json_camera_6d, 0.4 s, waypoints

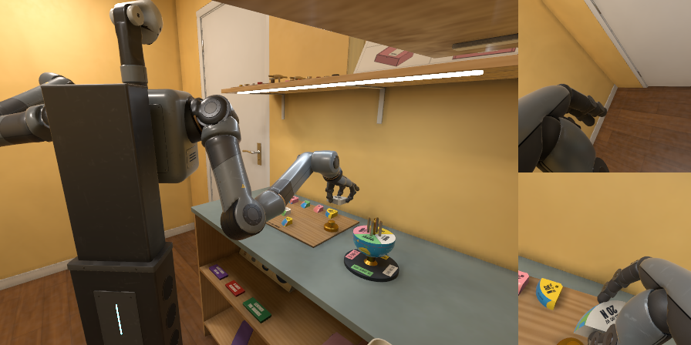R 289 98 984, -5 85 53, 88 -22 43, 71, tips 17 30 123, 27 81 125, 6 153 101, -16 84 120. L -755 -180 1124, 2 97 25, -6 25 -97, 96, tips 17 13 122, 29 -106 123, 6 -107 125, -18 -107 121. Base. Camera 495, -1 -97 -25
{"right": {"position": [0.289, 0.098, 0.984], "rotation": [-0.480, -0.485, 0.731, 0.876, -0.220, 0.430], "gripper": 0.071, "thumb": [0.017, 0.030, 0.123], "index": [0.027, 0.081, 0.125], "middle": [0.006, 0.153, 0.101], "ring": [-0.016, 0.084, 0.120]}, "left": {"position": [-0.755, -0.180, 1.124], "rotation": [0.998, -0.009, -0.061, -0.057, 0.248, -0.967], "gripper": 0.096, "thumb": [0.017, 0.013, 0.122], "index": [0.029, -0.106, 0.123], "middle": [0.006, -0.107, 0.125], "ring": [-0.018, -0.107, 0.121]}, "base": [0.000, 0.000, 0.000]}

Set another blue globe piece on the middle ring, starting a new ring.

{"right": {"position": [0.316, 0.084, 0.913], "rotation": [0.134, -0.518, 0.845, 0.980, -0.060, -0.192], "gripper": 0.056, "thumb": [0.019, 0.040, 0.121], "index": [0.026, 0.072, 0.124], "middle": [0.006, 0.153, 0.101], "ring": [-0.016, 0.083, 0.120]}, "left": {"position": [-0.755, -0.180, 1.125], "rotation": [0.998, -0.010, -0.061, -0.057, 0.248, -0.967], "gripper": 0.096, "thumb": [0.017, 0.013, 0.122], "index": [0.029, -0.106, 0.123], "middle": [0.006, -0.107, 0.125], "ring": [-0.018, -0.107, 0.121]}, "base": [0.000, 0.000, 0.000]}
